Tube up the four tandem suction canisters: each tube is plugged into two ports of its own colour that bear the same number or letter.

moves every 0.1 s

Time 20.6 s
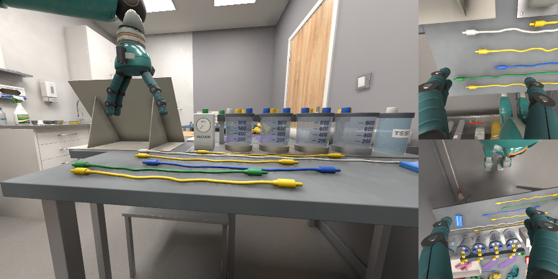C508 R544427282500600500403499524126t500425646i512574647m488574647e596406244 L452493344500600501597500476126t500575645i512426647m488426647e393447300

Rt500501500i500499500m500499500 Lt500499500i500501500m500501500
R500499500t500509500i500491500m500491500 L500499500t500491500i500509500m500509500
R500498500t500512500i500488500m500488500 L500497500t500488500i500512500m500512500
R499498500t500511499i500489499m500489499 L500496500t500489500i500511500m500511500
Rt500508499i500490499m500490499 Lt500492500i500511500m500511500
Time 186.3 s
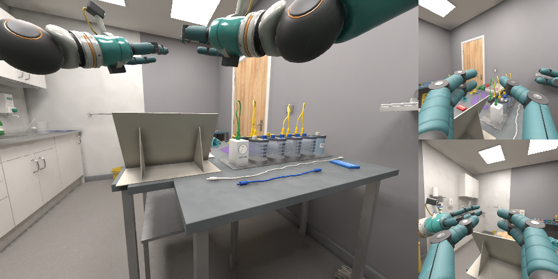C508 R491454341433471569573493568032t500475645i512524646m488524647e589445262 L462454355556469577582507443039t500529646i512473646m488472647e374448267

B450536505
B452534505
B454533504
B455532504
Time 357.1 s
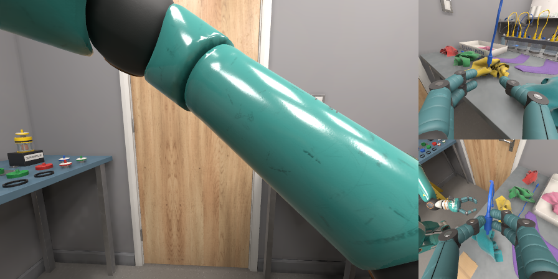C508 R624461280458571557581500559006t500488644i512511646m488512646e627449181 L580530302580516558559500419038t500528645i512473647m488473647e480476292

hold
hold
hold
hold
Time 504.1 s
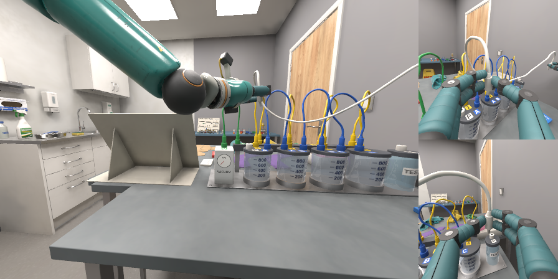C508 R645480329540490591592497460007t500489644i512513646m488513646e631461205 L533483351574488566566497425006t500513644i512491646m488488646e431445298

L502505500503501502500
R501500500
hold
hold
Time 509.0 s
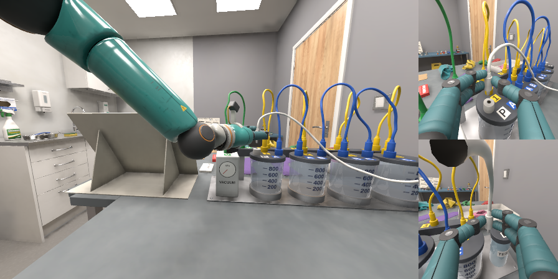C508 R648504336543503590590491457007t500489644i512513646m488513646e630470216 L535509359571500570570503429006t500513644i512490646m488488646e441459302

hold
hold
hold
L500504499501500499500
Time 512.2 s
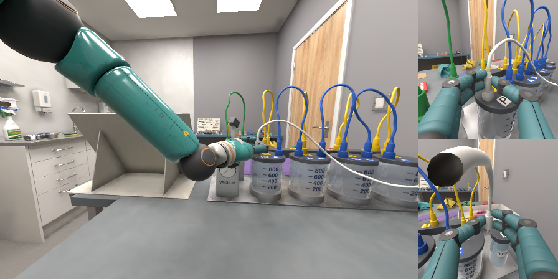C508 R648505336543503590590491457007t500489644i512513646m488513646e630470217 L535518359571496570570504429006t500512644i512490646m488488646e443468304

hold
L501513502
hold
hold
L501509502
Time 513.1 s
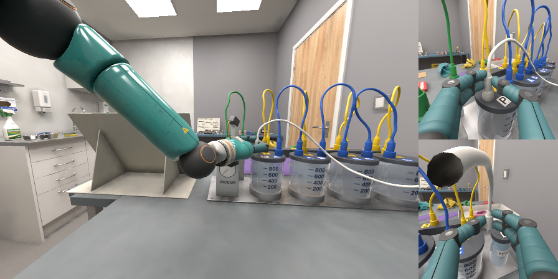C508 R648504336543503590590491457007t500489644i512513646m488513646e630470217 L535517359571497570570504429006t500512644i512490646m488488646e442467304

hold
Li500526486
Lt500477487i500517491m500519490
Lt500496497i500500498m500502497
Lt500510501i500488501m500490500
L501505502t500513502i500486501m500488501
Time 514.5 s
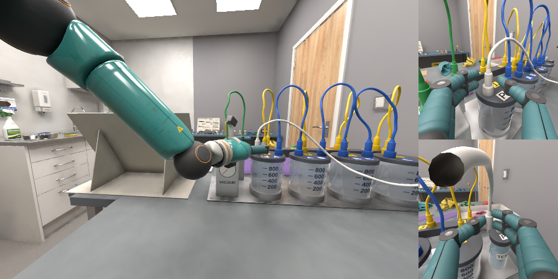C508 R650504338543503590590491458007t500489644i512513646m488513646e630470217 L532518356571499570570504429032t500525646i512476647m488476647e440466303

R521501516 L482493483
R530501523499500500500 L482490482
R533501526 L485491486e488486497
R531502524 L490492490e492489497
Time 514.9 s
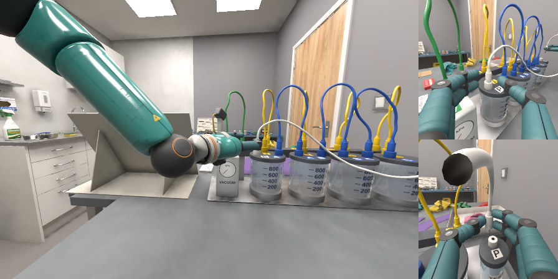C508 R663504348543503590590491458007t500489644i512513646m488513646e627474224 L525513349571499570570504429032t500525646i512476647m488476647e434460302

R521508515 L493493493
R509515506 L494496494
R503512502 L496497496
R501507501 L498498498
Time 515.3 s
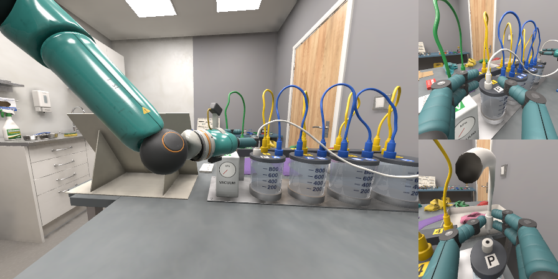C508 R667509350543503590590491458007t500489644i512513646m488513646e625480230 L523511347571499570570504429032t500525646i512476647m488476647e431458301

R500503500
hold
L500500500
R500501500
R500502500
R499506499499500500500 L500501500
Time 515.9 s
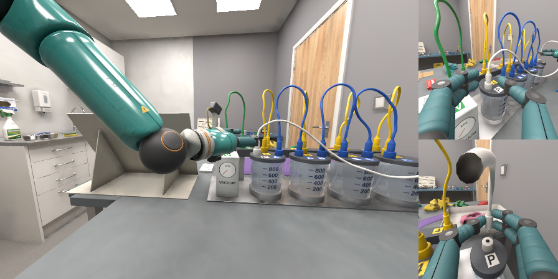C508 R667509350543503590590491458007t500489644i512513646m488513646e625481230 L523511347571499570570504429032t500525646i512476647m488476647e431458301

R499509499
R499511499
R500511500
R500510500
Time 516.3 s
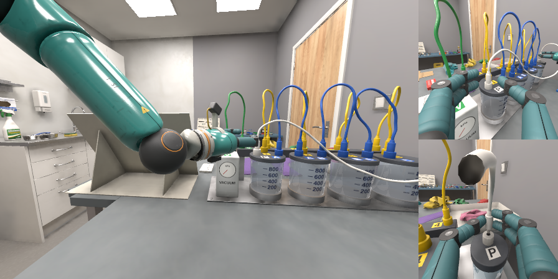C508 R667514350543504590590491458007t500489644i512513646m488513646e624483230 L523511347571499570570504429032t500525646i512476647m488476647e431458301

R500509500
R500509500
R500511500
R500510500
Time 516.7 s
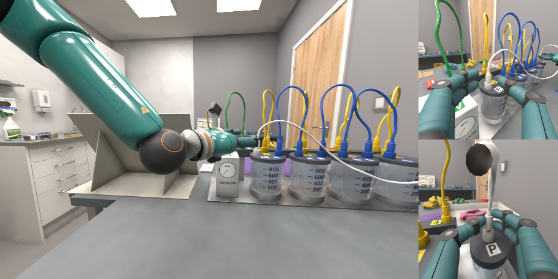C508 R667516350543503590590491457007t500489644i512513646m488513646e624485231 L523511347571499570570504429032t500525646i512476647m488476647e431458302

hold
hold
R500510500t500530481i500474487m500474487
R500513500t500532479i500473486m500473485
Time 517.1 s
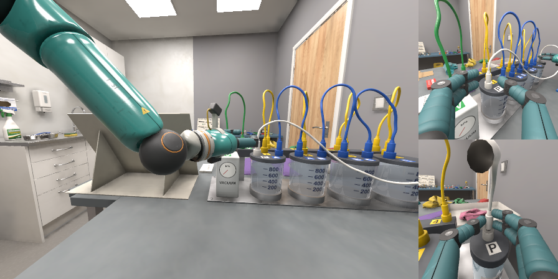C508 R667516350543503590590491457007t500489644i512513646m488513646e624486231 L523511347571499570570504429032t500525646i512476647m488476647e431458302

R500517500498500501500
R500521500
R500524500
R500522500
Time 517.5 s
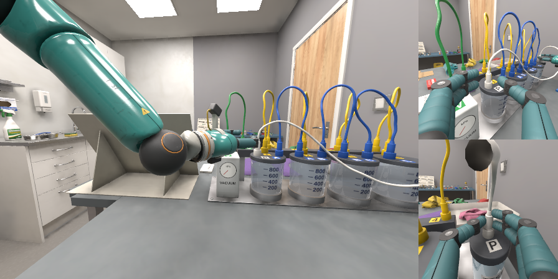C508 R667518350544501590590491457007t500489644i512513646m488513646e623488232 L523512347571499570570504429032t500525646i512476647m488476647e431458302

R500523500
R500522500
R500517500
R500512500
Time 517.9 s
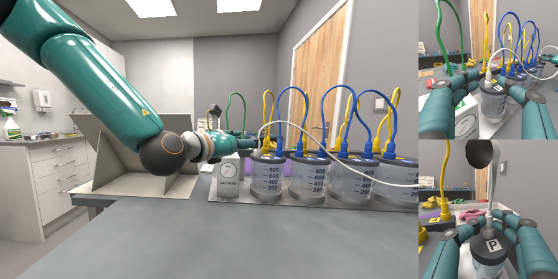C508 R667518350544501590590491456007t500489644i512513646m488513646e623488232 L523512347571499570570504429032t500525646i512476647m488476647e431458302

R500508500
R500505501
R500504501
hold
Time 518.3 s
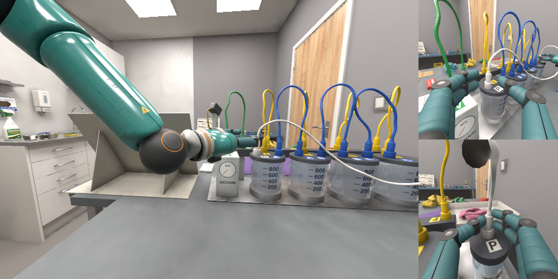C508 R667517350543503590590491457006t500489644i512513646m488513646e624486231 L523511347571499570570504429032t500525646i512476647m488476647e431458302

hold
hold
Rt500531480i500474486m500473486
Rt500522487i500482491m500481491
Rt500503497i500498497m500497497
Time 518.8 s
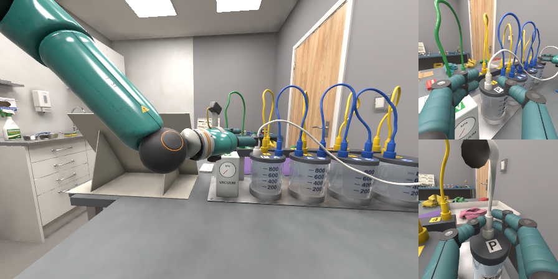C508 R667517350543504590590491457007t500489644i512513646m488513646e624486231 L523511347571499570570504429032t500525646i512476647m488476647e431458301

Rt500488501i500509500m500509500
Rt500486502i500511501m500511500
R500504500t500485502i500511502m500511501
Rt500494501i500506501m500505501
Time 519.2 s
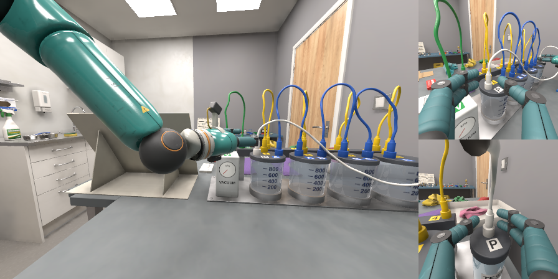C508 R667518350543504590590491457032t500474645i512524647m488524646e623486231 L523511347571499570570504429032t500525646i512476647m488476647e430458301

Rt500499500i500501500
Rm500499500
R499501497 L498501499
R497501493 L497500498500501499500
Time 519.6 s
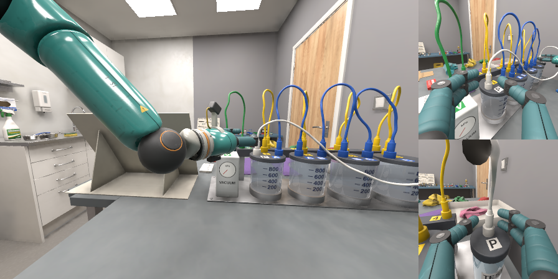C508 R666518349543504590590491457032t500475645i512524646m488524647e624486230 L523511346571498570570504429032t500525646i512476647m488476647e430457301

R494498488 L494498495500502498500
R491497482 L490498492499503497500
R486493474 L487496491499505496500
R481492467499500500500 L485495490500505495500
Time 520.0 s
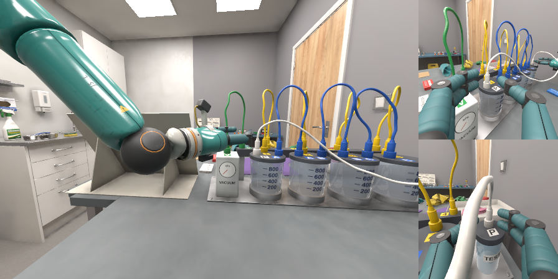C508 R661516340543505590590491457032t500475645i512524646m488524647e628480222 L518509343575495566566500425032t500525646i512476647m488476647e424457300

R478489462498500500500 L486496489503503494500
R476489459 L486497487506501494500
R476495454 L483495482507498495500
R478502450 L480494476506496496500
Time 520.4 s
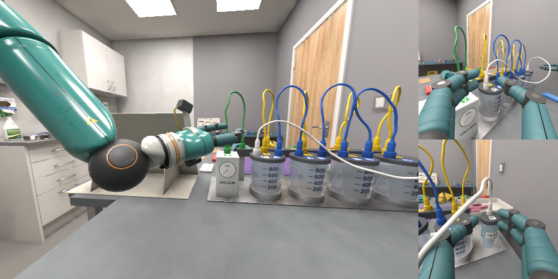C508 R651513320544506590590490457032t500475645i512524646m488524647e632471206 L511506336574484565566501425032t500525646i512476647m488476647e418461300

R482505454501499500500 L480494476505495497500e481511497
R485505462502499500500 L482495479504496499500e482511496
R490505475 L487497486503497499500
R494504486501500500500 L493497492502498499500
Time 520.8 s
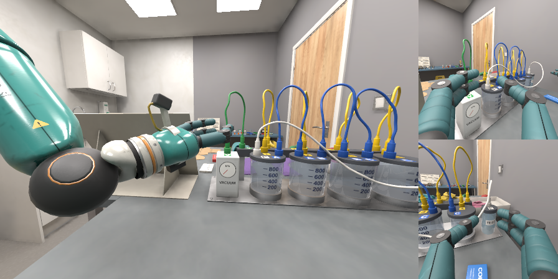C508 R646514306543505590590490457032t500475645i512524646m488524647e633467195 L504504328570478569571503429032t500525646i512476647m488476647e411464298

R498503494
R500501498
L500501500
hold
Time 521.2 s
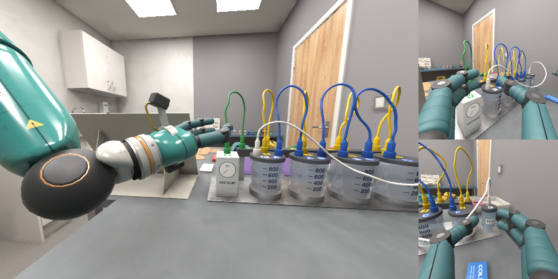C508 R645515305543504590590491457032t500475645i512524646m488524647e633466194 L503504327569478569571503430032t500525646i512476647m488476647e411464298

hold
hold
hold
R500501501 L501501500
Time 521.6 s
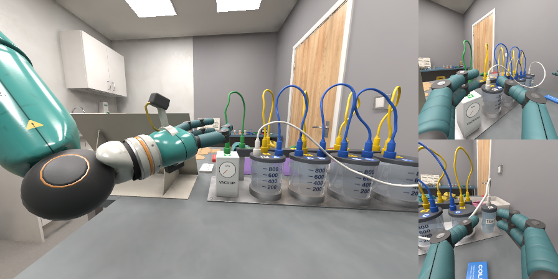C508 R645515305543504590590491457032t500475645i512524646m488524647e633466194 L504504327569478569571503429032t500525646i512476647m488476647e411464298

hold
R500501500 L500501500
hold
hold
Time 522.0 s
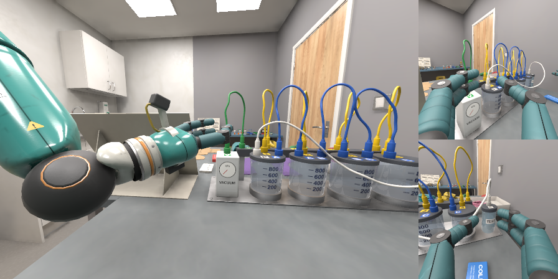C508 R645515305543504590590491457032t500475645i512524646m488524647e633467194 L504504327569478569571503429032t500525646i512476647m488476647e411465298

hold
hold
hold
hold
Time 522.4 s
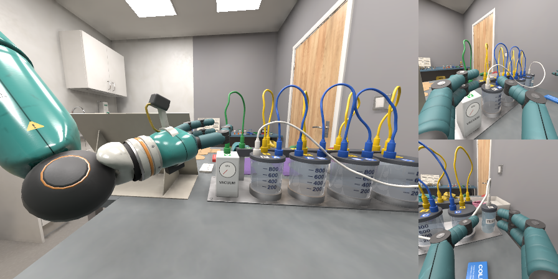C508 R645515305543504590590491457032t500475645i512524646m488524647e633467194 L504504327569478569571503429032t500525646i512476647m488476647e411465298

hold
hold
hold
hold
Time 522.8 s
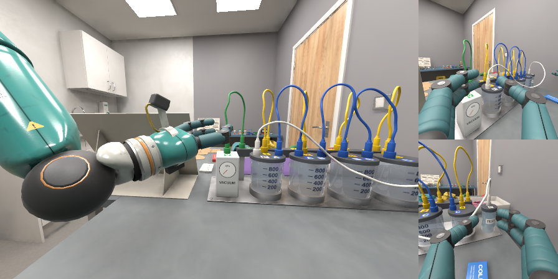C508 R645515305543504590590491457032t500475645i512524646m488524647e633467194 L504504327569478569571503429032t500525646i512476647m488476647e411465298

hold
hold
hold
hold
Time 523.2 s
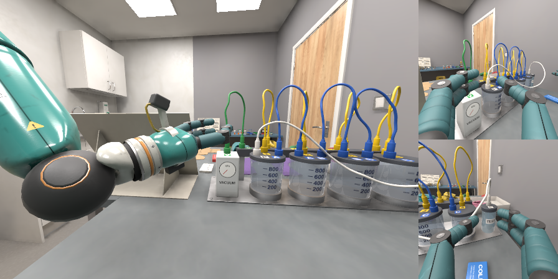C508 R645515305543504590590491457032t500475645i512524646m488524647e633467194 L504504327569478569571503430032t500525646i512476647m488476647e411465298

done
